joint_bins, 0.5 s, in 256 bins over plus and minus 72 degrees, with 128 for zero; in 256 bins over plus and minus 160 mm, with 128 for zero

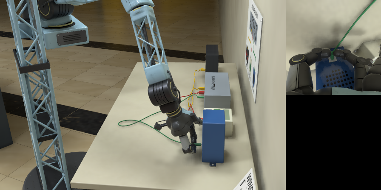R joints 65 70 -16 79 -112 -42 2, 389 -742 818, 45 -2 -89, 55 79 26, 4, tips 0 -18 157, 30 126 155, 0 9 160, -30 114 166. Torso joints 651. Base. Camera -223 -1783 1579, 33 85 -41, 92 -39 -5

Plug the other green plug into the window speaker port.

128 128 128 128 128 128 128 0 128 128 128 128 128 128 128 128 128 128 128 128 128 128 128 128
